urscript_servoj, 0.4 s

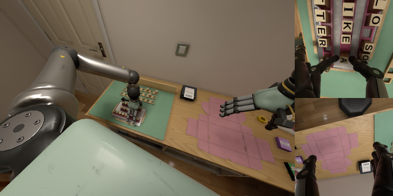R joints 144 41 -124 123 -73 35 75, 436 -212 375, 0 0 -100, 0 100 0, 126, tips 0 -75 145, 23 74 147, 0 74 147, -23 74 147. L joints 88 55 -116 115 -67 -9 -24, 403 285 58, -7 0 -100, 99 14 -7, 22, tips 0 21 145, 23 -90 139, 0 -19 146, -23 -87 141. Torso joints 794. Base. Head 28 53. Camera 121 35 713, 53 28 -80, 47 -88 0
servoj([2.5054, 0.7085, -2.1639, 2.1409, -1.2688, 0.6049, 1.3161]) # right
rq_move(0) # right
set_thumb([0.000, -0.075, 0.145]) # right
set_index([0.023, 0.074, 0.147]) # right
set_middle([0.000, 0.074, 0.147]) # right
set_ring([-0.023, 0.074, 0.147]) # right
servoj([1.5421, 0.9611, -2.0257, 2.0131, -1.1743, -0.1553, -0.4137]) # left
rq_move(210) # left
set_thumb([0.000, 0.021, 0.145]) # left
set_index([0.023, -0.090, 0.139]) # left
set_middle([0.000, -0.019, 0.146]) # left
set_ring([-0.023, -0.087, 0.141]) # left
set_torso([0.794])
set_base([0.000, 0.000, 0.0000])
set_head([0.4877, 0.9185])

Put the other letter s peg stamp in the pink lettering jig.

servoj([2.5046, 0.7079, -2.1646, 2.1395, -1.2688, 0.6048, 1.3148]) # right
servoj([1.5896, 0.9565, -1.9930, 2.0089, -1.2291, -0.0997, -0.4047]) # left
rq_move(208) # left
set_thumb([0.000, 0.022, 0.145]) # left
set_index([0.023, -0.100, 0.131]) # left
set_middle([0.000, -0.020, 0.146]) # left
set_ring([-0.023, -0.101, 0.131]) # left
set_base([0.000, 0.000, -0.0004])
